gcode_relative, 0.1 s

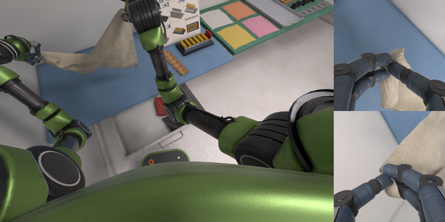R 687 70 1245, 69 39 -61, -71 20 -67, 0, tips 0 -3 142, 12 0 144, -12 2 145. L 650 515 1123, 62 22 -75, 69 -61 38, 0, tips 0 6 141, 12 -6 144, -12 -6 144. Base. Head -9 66. Camera 94 -7 1544, 40 -6 -91, -15 -99 0

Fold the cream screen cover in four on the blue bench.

T1 G91 G1 X-4.2 Y7.5 Z1.1
T2 G91 G1 X9.0 Y2.2 Z-8.4 A0.1 B-0.4 C0.0 S0.0
